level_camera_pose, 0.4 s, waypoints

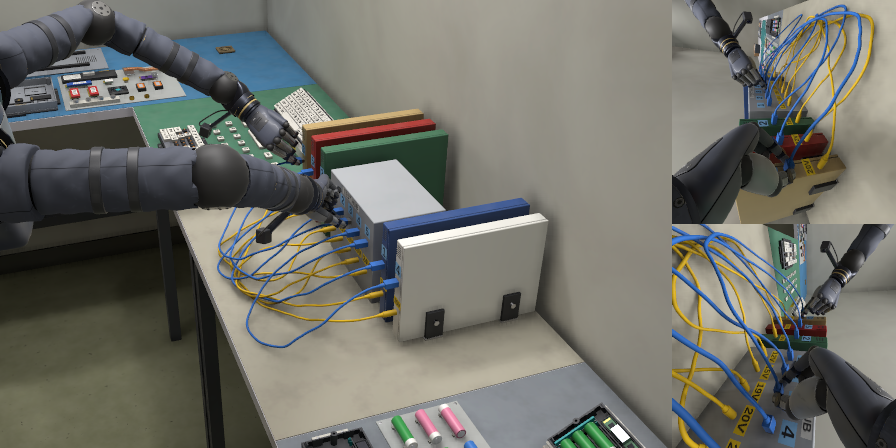R 12 850 1475, 66 69 29, -37 -4 93, 1, tips 16 37 124, 16 60 126, 6 45 63, -10 43 56, -22 42 51. L -89 851 1755, 66 72 21, -35 5 94, 1, tips 16 -36 124, 16 -59 126, 7 -45 63, -11 -43 56, -22 -42 51. Base. Camera 983, 0 50 86, 100 -1 0
R503712619566569529463496593001t500500500i500500500m500500500r500500500l500500500 L478713689566572521465505594001t500500500i500500500m500500500r500500500l500500500 B500500500

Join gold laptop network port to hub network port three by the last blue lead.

R506713619566569529463496593000t502526489i505472488 L481713690567572519467505594000t502475489i505526489m500500501
